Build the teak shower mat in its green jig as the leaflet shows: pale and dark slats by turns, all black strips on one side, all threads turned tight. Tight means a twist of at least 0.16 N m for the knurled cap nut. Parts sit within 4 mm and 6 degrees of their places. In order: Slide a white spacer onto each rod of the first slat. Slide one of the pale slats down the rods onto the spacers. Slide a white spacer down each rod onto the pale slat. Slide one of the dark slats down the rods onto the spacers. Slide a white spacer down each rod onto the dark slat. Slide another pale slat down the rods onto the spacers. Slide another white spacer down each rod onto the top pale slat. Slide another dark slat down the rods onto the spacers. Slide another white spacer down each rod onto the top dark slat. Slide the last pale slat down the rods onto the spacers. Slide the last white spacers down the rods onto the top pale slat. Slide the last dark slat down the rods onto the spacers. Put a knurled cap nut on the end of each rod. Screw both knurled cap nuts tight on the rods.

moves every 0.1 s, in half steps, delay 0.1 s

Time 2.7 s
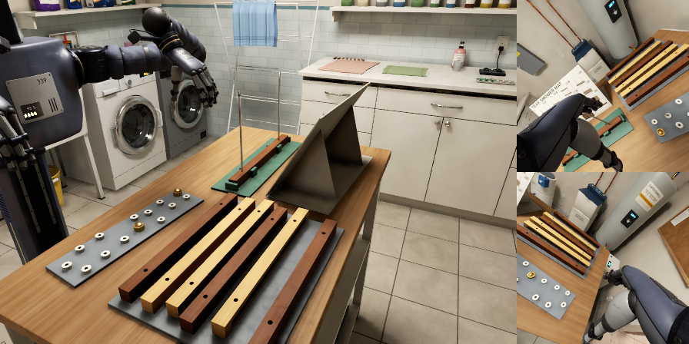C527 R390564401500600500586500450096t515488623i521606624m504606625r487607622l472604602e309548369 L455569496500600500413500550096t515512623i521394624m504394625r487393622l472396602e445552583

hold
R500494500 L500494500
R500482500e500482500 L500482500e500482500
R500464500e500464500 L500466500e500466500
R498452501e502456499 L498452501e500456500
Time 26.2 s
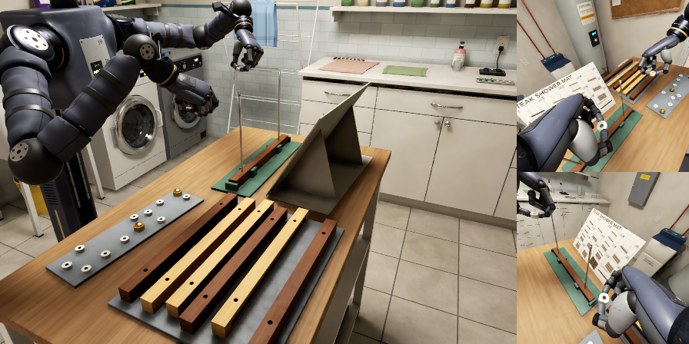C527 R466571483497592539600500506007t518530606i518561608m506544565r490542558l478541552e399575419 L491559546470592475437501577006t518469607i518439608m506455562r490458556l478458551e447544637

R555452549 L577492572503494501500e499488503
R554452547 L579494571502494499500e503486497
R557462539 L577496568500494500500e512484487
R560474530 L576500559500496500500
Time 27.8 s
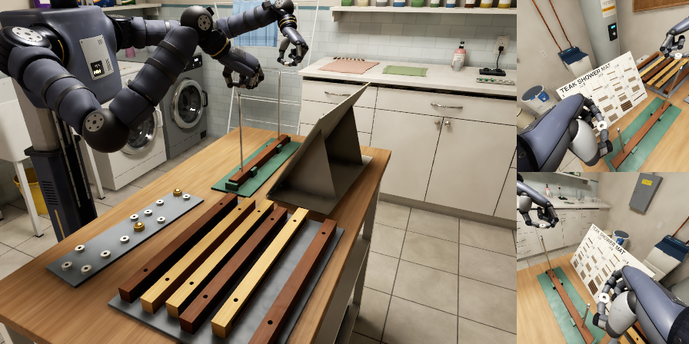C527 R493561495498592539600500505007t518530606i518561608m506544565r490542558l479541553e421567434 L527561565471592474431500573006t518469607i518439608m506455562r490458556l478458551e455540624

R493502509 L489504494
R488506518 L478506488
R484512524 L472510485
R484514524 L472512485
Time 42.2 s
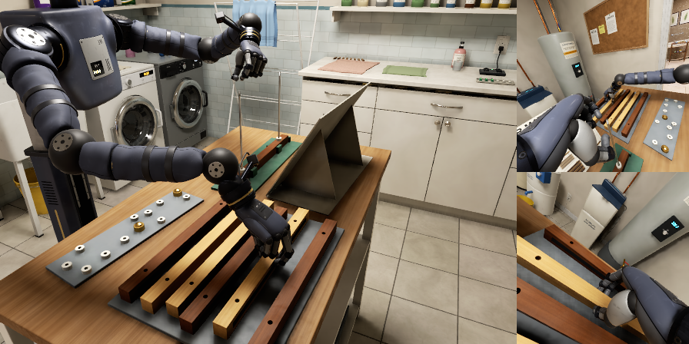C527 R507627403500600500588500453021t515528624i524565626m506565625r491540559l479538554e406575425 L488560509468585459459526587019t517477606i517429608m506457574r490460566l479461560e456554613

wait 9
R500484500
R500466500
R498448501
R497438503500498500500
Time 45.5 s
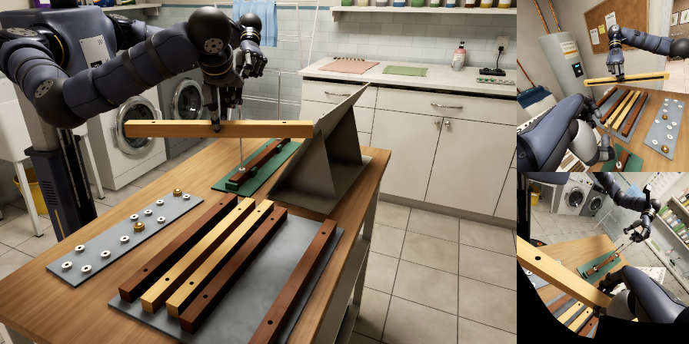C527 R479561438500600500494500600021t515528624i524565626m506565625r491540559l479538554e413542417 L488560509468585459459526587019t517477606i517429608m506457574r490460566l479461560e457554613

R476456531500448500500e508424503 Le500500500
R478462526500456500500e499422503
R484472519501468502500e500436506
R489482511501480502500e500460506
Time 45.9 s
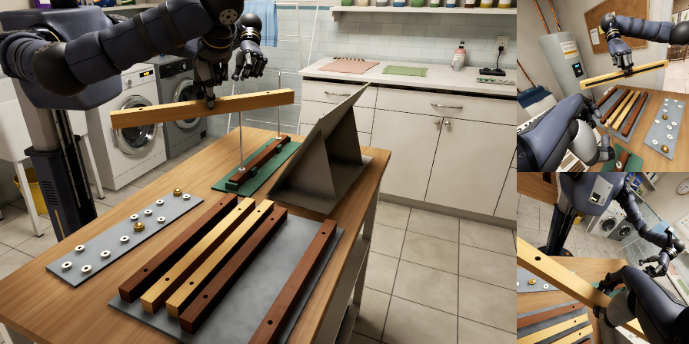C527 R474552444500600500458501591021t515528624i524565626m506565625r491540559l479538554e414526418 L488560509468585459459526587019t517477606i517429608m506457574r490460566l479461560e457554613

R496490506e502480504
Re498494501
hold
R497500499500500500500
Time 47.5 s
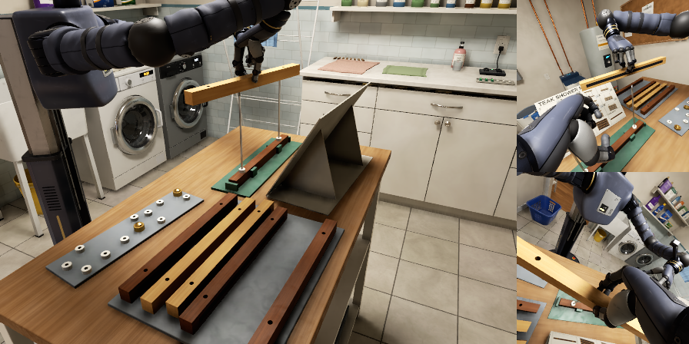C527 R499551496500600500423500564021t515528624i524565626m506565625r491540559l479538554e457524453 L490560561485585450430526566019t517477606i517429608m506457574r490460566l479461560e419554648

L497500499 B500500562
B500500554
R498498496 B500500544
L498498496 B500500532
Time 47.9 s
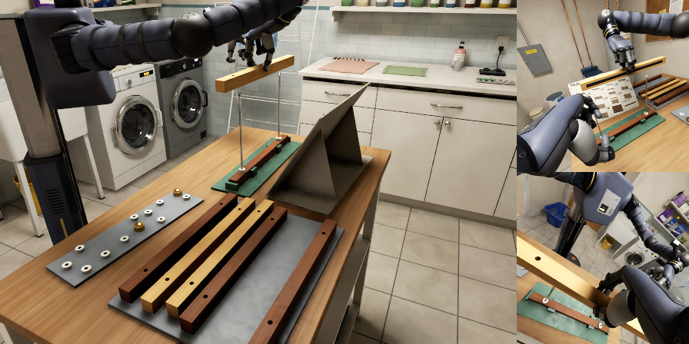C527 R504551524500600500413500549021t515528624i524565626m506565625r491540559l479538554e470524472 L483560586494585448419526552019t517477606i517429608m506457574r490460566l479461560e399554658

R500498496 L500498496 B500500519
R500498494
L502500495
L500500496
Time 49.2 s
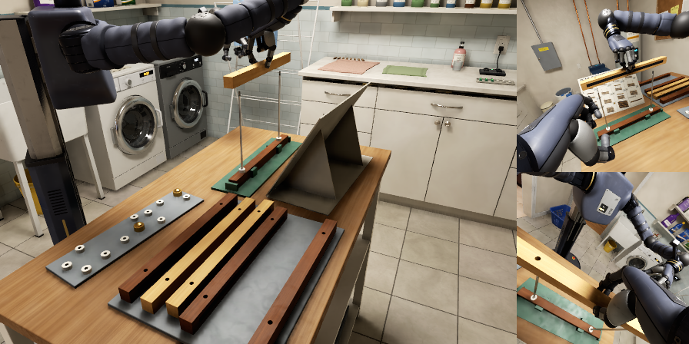C527 R505551530500600500411500545021t515528624i524565626m506565625r491540559l479538554e472524475 L481560591497585448416526548019t517477606i517429608m506457574r490460566l479461560e396554659

Re493468494
Re495466498
Re493466499
Re491466499
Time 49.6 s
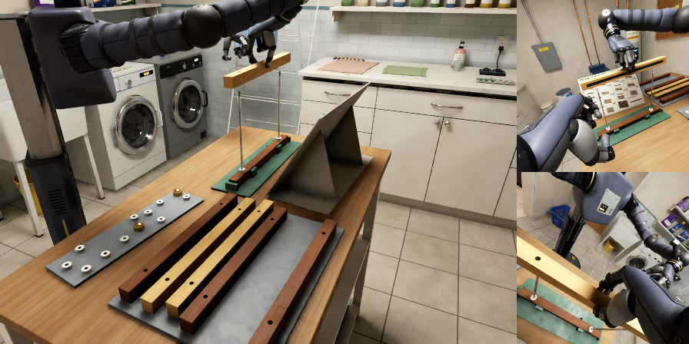C527 R505551530500600500411500545021t515528624i524565626m506565625r491540559l479538554e470517474 L481560591497585448416526548019t517477606i517429608m506457574r490460566l479461560e396554659

Re492466501
Re493466505
Re492466506
Re490466506
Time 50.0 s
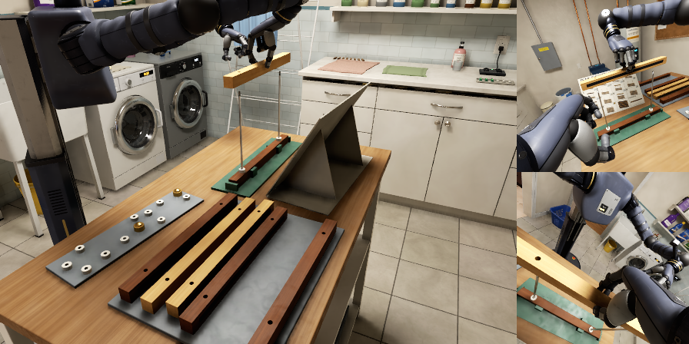C527 R505551530500600500411500545021t515528624i524565626m506565625r491540559l479538554e468510475 L481560591497585448416526548019t517477606i517429608m506457574r490460566l479461560e396554659

Re492472507
hold
hold
hold
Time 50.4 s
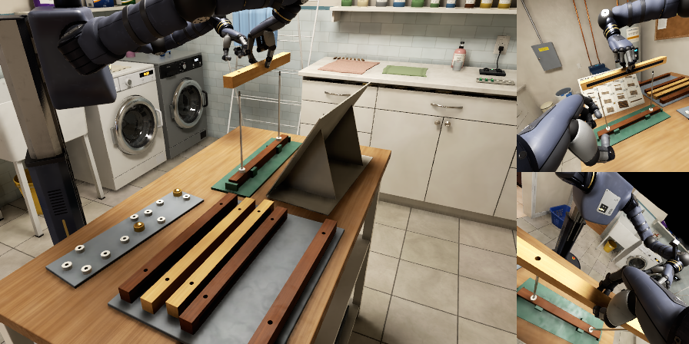C527 R505551530500600500411500545021t515528624i524565626m506565625r491540559l479538554e467506476 L481560592497585448416526548019t517477606i517429608m506457574r490460566l479461560e396554659

R500504500
R498510501
R498512501e504516494
R499510498e503516492
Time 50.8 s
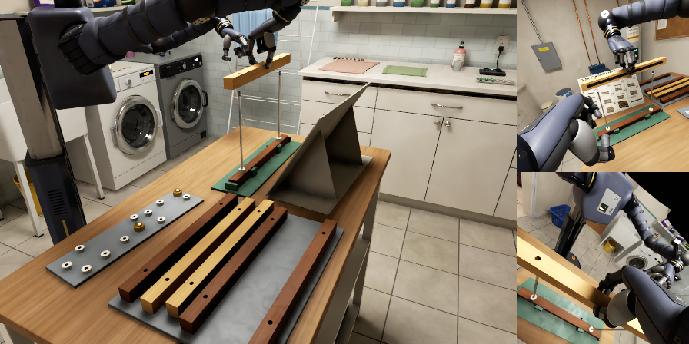C527 R505553530500600500411500545021t515528624i524565626m506565625r491540559l479538554e468508475 L481560591497585448416526548019t517477606i517429608m506457574r490460566l479461560e396554659

Re503508497
R498500501
hold
R498498501
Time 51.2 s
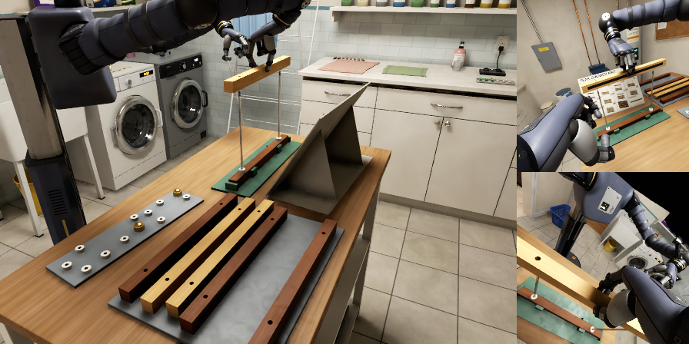C527 R505554530500600500411500545021t515528624i524565626m506565625r491540559l479538554e468509474 L481560591497585448416526548019t517477606i517429608m506457574r490460566l479461560e396554659

hold
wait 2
R499504503
R499512507
R500514504
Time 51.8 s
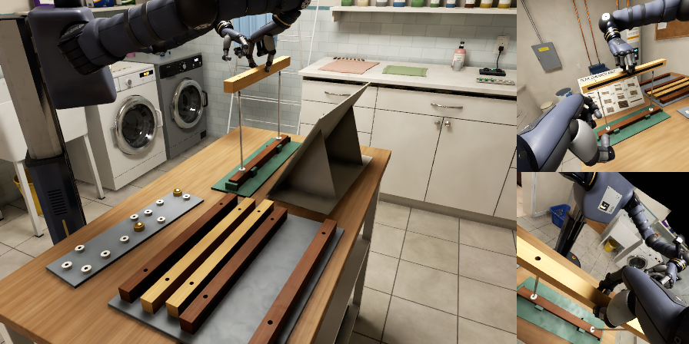C527 R505555530500600500411500546021t515528624i524565626m506565625r491540559l479538554e468510475 L481560591497585448416526548019t517477606i517429608m506457574r490460566l479461560e396554659

R501512502
R500510500500502500500
R497508499
hold
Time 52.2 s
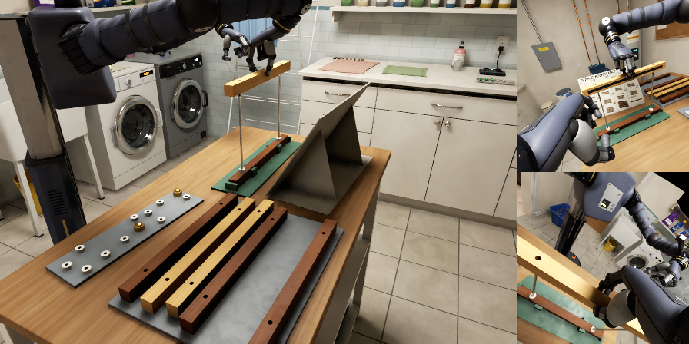C527 R505558531500600500411500546021t515528624i524565626m506565625r491540559l479538554e469511474 L481560591497585448416526548019t517477606i517429608m506457574r490460566l479461560e396554659

hold
hold
R500498500
hold
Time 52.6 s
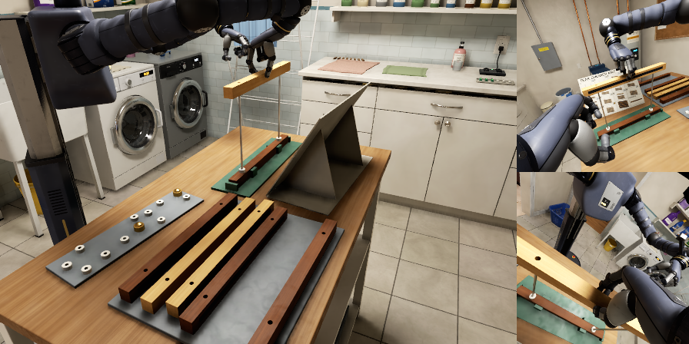C527 R505558531500600500411500546021t515528624i524565626m506565625r491540559l479538554e469511474 L481560591497585448416526548019t517477606i517429608m506457574r490460566l479461560e396554659

hold
R498506501
R498512501502498499500
R500514500
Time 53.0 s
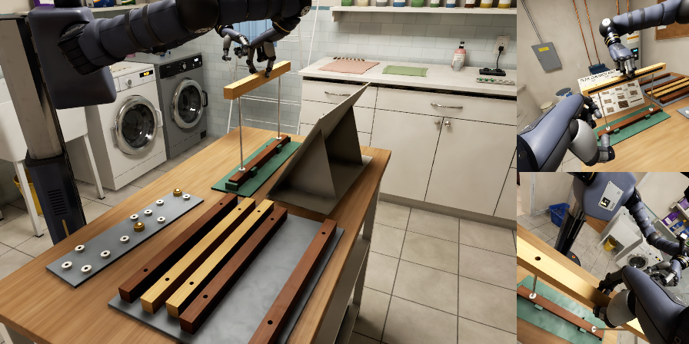C527 R505559531500600500411500546021t515528624i524565626m506565625r491540559l479538554e469512474 L481560591497585448416526548019t517477606i517429608m506457574r490460566l479461560e396554659

R500512500
hold
hold
R497500499
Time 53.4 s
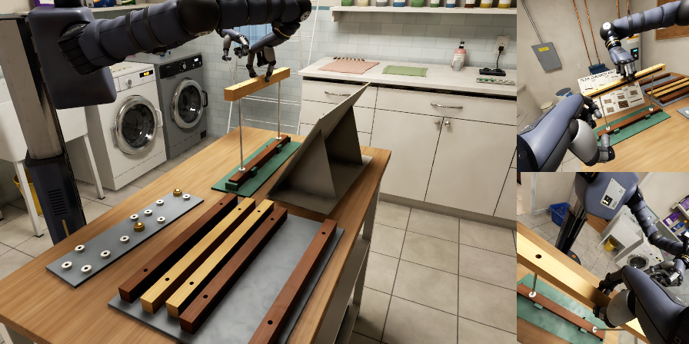C527 R505562531500600501411500545021t515528624i524565626m506565625r491540559l479538554e469513474 L481560591497585448416526548019t517477606i517429608m506457574r490460566l479461560e396554659

hold
hold
R500492500
R500486500
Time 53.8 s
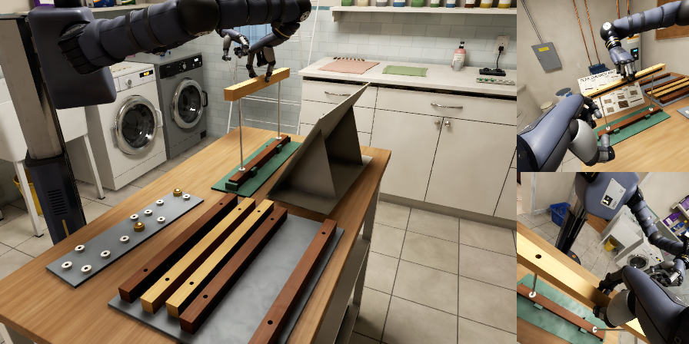C527 R505561531500600500411500545021t515528624i524565626m506565625r491540559l479538554e469513474 L481560592497585448416526548019t517477606i517429608m506457574r490460566l479461560e396554659

R498482501
R497486499
R497496499500502500500
R500508500
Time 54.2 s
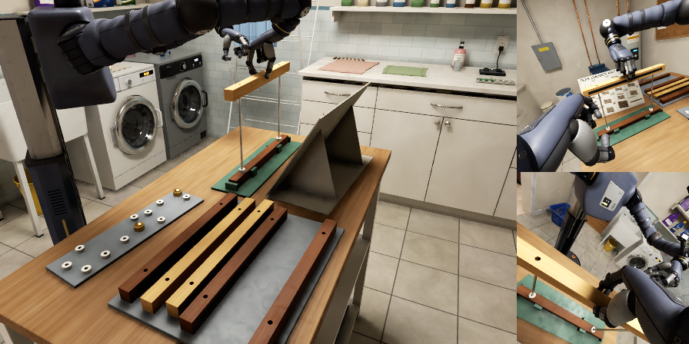C527 R504559531500600501411500546021t515528624i524565626m506565625r491540559l479538554e469512473 L481560591497585448416526548019t517477606i517429608m506457574r490460566l479461560e396554659

R500512500e501498502
R500510500
R498504501
hold
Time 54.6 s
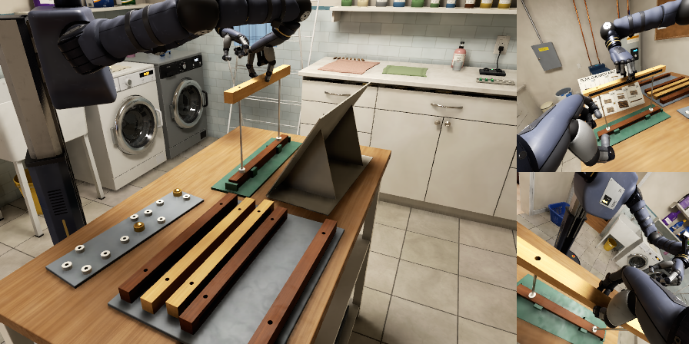C527 R505562531500600501411499546021t515528624i524565626m506565625r491540559l479538554e469512473 L481560591497585448416526548019t517477606i517429608m506457574r490460566l479461560e396554659

hold
hold
R500500500
hold
hold
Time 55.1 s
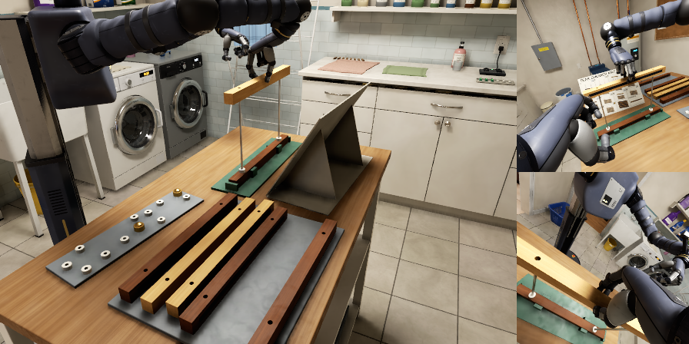C527 R505562531500600501411499546021t515528624i524565626m506565625r491540559l479538554e469512473 L481560591497585448416526548019t517477606i517429608m506457574r490460566l479461560e396554659

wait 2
R497514499
R497532499
R500552500
R500566500e506524500
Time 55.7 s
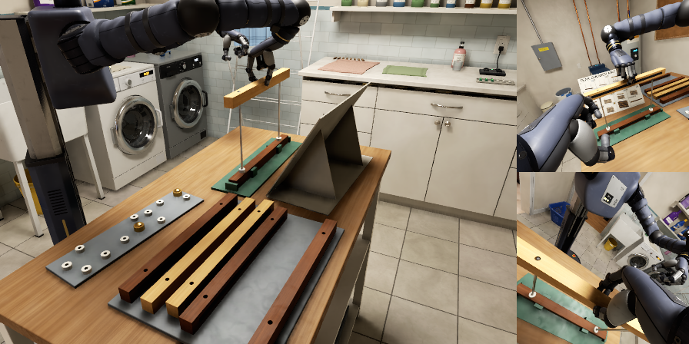C527 R504567531500600501411500546021t515528624i524565626m506565625r491540559l479538554e469515473 L481560591497585448416526548019t517477606i517429608m506457574r490460566l479461560e396554659

R500572500e504524500
R500570500e506536498
R498572501e508546499
R498572501e507542501
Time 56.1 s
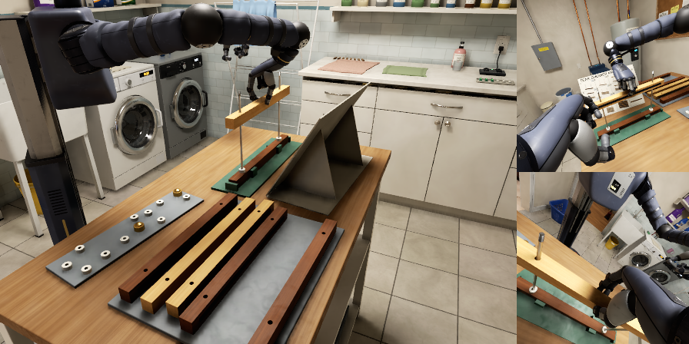C527 R505583531500600501411499546021t515528624i524565626m506565625r491540559l479538554e471523473 L481560592497585448416526548019t517477606i517429608m506457574r490460566l479461560e396554659

R499570498e506534504
R499570498e505530507
R498572501e504530509
R498570501
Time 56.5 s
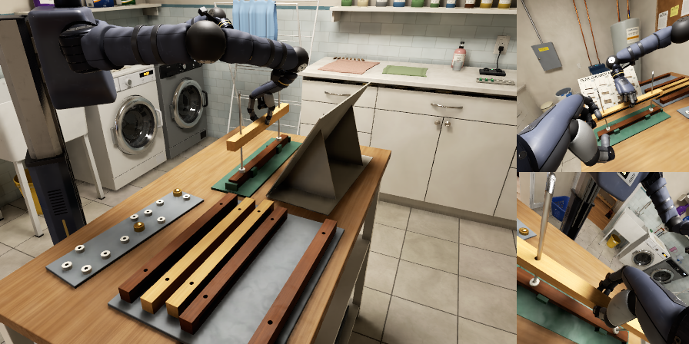C527 R505600531500600501411499546021t515528624i524565626m506565625r491540559l479538554e472531474 L481560591497585448416526548019t517477606i517429608m506457574r490460566l479461560e396554659

R500566500
R500560500
R500544500
R498526501
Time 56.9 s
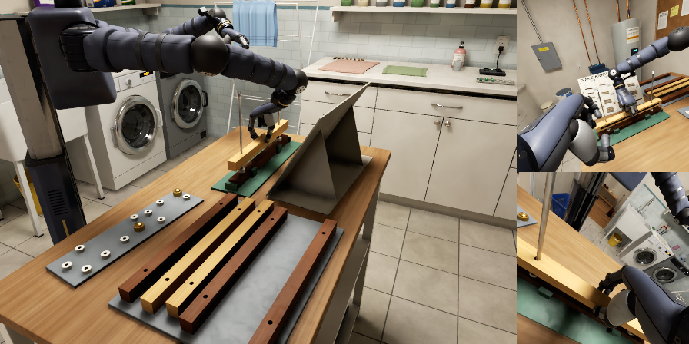C527 R505614531499600501411499546021t515528624i524565626m506565625r491540559l479538554e473538477 L481560591497585448416526548019t517477606i517429608m506457574r490460566l479461560e396554659

R498510501
hold
hold
hold
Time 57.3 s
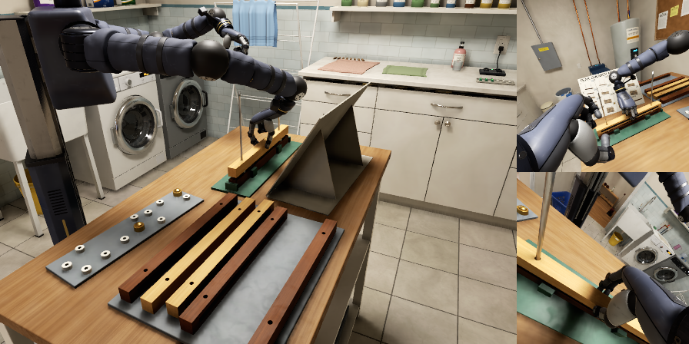C527 R504617531500600501411499546021t515528624i524565626m506565625r491540559l479538554e473539477 L481560591497585448416526548019t517477606i517429608m506457574r490460566l479461560e396554659

Rt504531488i498484494m499486494
Rt501511497i499494498m500495498
Rt500499500i500501500m500501500
Rt500498500i500502500m500502500
Rt500497500i500503500m500503500
Rt500497500i500504500m500504500
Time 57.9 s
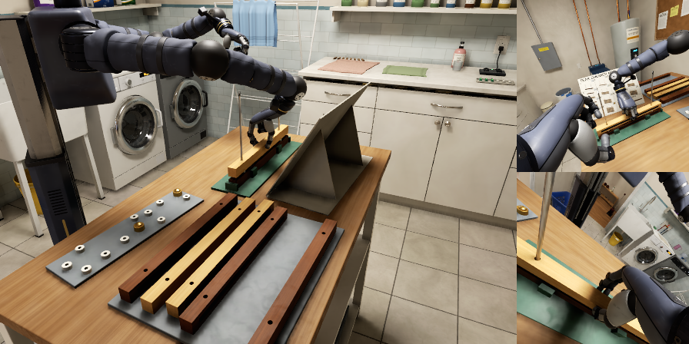C527 R504617531500600501411500546027t515525625i524567626m506568625r491540559l479538554e473539477 L481560591497585448416526548019t517477606i517429608m506457574r490460566l479461560e396554659

Rt500492500i499508500m500508500r500500502l500500502
Rt500494500i499506500m500505500r500500504
Rl500501504
Rr499501503
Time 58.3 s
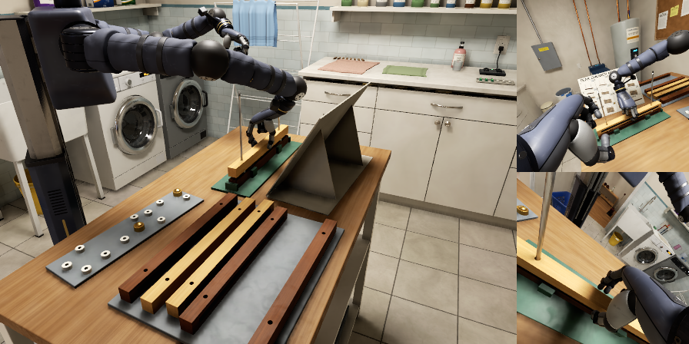C527 R504617531500600501411500546040t514519624i523574626m506574625r491540563l479538557e473539477 L481560591497585448416526548019t517477606i517429608m506457574r490460566l479461560e396554659

R500498500t501500500r500500502l500501503
R500484500r500500502
R500464500r500500502l500500501e500476494
R500436500e499462487
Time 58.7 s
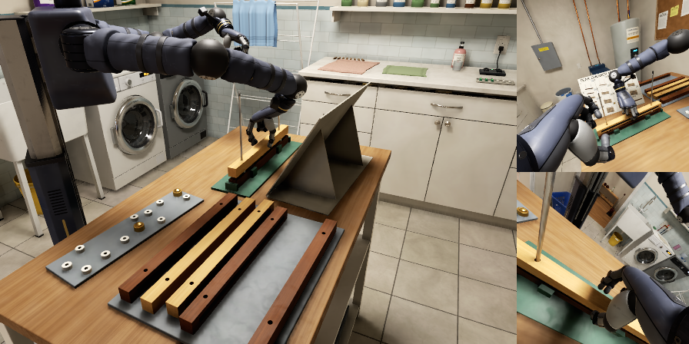C527 R505613531500600501411500546041t515519624i523575626m506574625r490540565l479539560e473537476 L481560591497585448416526548019t517477606i517429608m506457574r490460566l479461560e396554659

R498410501e496452484
R498398501e492452481
R499394498e491454484
R500392500e492454490
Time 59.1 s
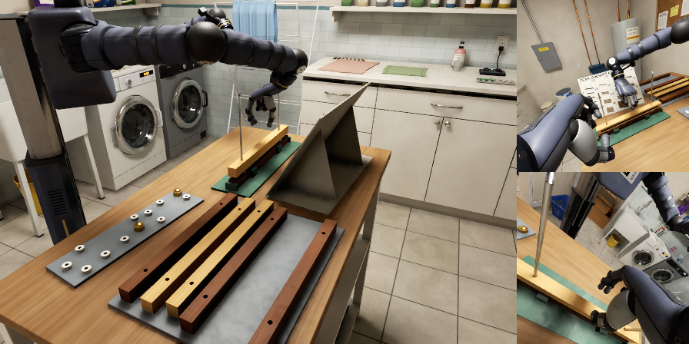C527 R504591531500600501411500546041t515519624i523575626m506574625r490540566l479539560e471526473 L481560592497585448416526548019t517477606i517429608m506457574r490460566l479461560e396554659

R500394500e491454495
R500394500e494456502
R500396500e493460505
R500406500e495464509
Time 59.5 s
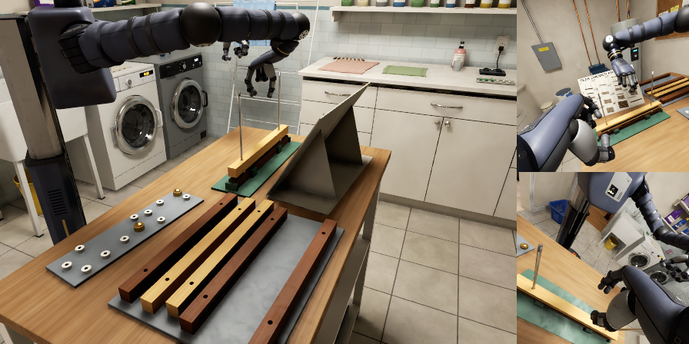C527 R504568531500600501411500546041t515519624i523575626m506574625r490540566l479539560e469516472 L481560591497585448416526548019t517477606i517429608m506457574r490460566l479461560e396554659

R500420500e496470510
R500444500e497478510
R500468500
R500486500
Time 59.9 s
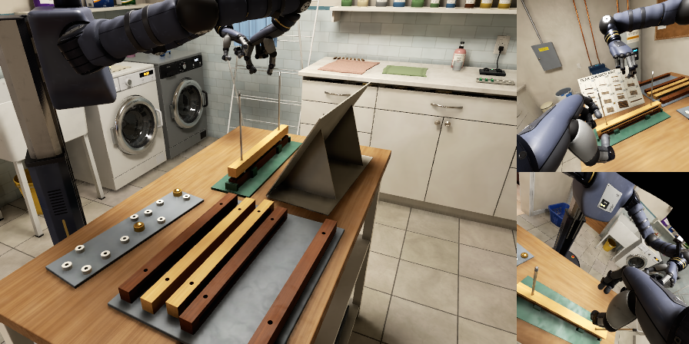C527 R504555531500600501411500546041t515519624i523575626m506574625r490540566l479539560e469511474 L481560591497585448416526548019t517477606i517429608m506457574r490460566l479461560e396554659

hold
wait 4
R501500502
hold
hold
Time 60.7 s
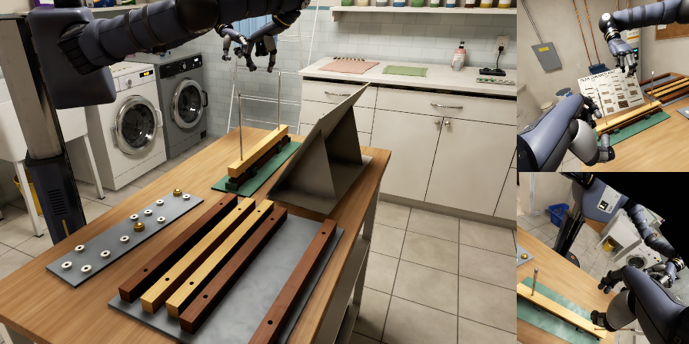C527 R505554531500600501411499546041t515519624i523575626m506574625r490540566l479539560e469511474 L481560591497585448416526548019t517477606i517429608m506457574r490460566l479461560e396554659

hold
B500500497
B500500488
B500500474
R500500496 L500500496 B500500461
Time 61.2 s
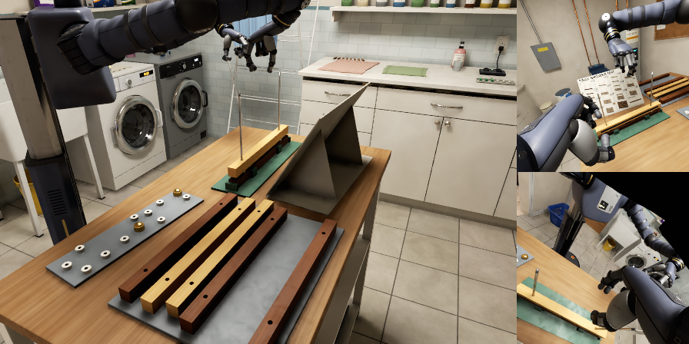C527 R504554528500600500412500548041t515519624i523575626m506574625r490540566l479539560e466511470 L482560589495585448418526550019t517477606i517429608m506457574r490460566l479461560e400554658

L501500493 B500500450
R500500494 B500500441
R498500496 B500500434
L499498498 B500500429
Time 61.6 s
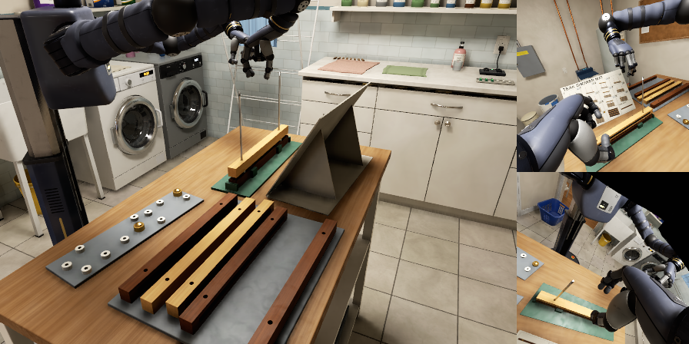C527 R501554503500600501421499562041t515519624i523575626m506574625r490540566l479539560e452511451 L489560566487585450427526563019t517477606i517429608m506457574r490460566l479461560e420554647

R497500499 B500500427
B500500427
B500500430
B500500435
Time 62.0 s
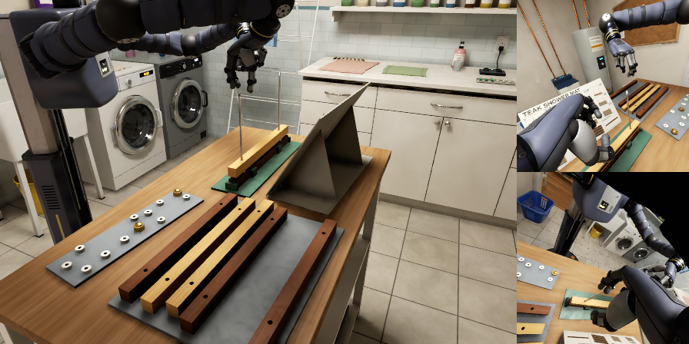C527 R488554470500600501437499578041t515519624i523575626m506574625r490540566l479539560e430511430 L492560535476585454443526578019t517477606i517429608m506457574r490460566l479461560e443554629

R499498503 B500500443
B500500452
L500500504 B500500464
R502498504 B500500476
